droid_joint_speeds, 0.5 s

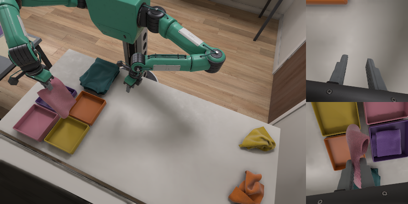R joints 115 16 -111 75 -63 84 -126, 666 -55 310, 0 0 -100, -1 -100 0, 12. L joints 86 71 -86 135 86 -77 -34, 433 254 182, 15 -20 -97, -97 14 -18, 34. Torso joints 609. Base. Camera 937 576 1049, -47 -17 -86, -40 92 4

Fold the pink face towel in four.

[-0.06, 0.10, -0.01, -0.19, -0.06, 0.07, -0.25, 0.93, 0.00, 0.00, 0.00, 0.00, 0.00, 0.00, 0.00, 0.69, 0.000, 0.000, 0.000, 0.000]
